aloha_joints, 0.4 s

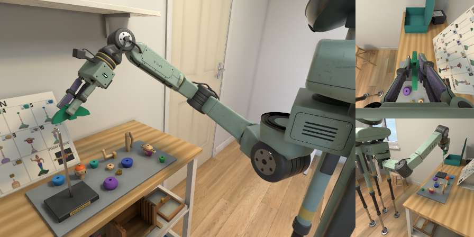R joints 32 96 -56 88 -66 80 -19, 739 258 298, 8 73 -68, 99 -11 0, 17. Torso joints 603. Base. Camera 214 548 498, 48 -79 -39, -84 -54 5
[0.552, 1.680, -0.976, 1.543, -1.160, 1.392, -0.338, 0.14, 0.603, 0.000, 0.000, 0.000]

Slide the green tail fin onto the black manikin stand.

[0.530, 1.687, -0.988, 1.553, -1.169, 1.371, -0.313, 0.08, 0.604, 0.000, 0.000, 0.000]
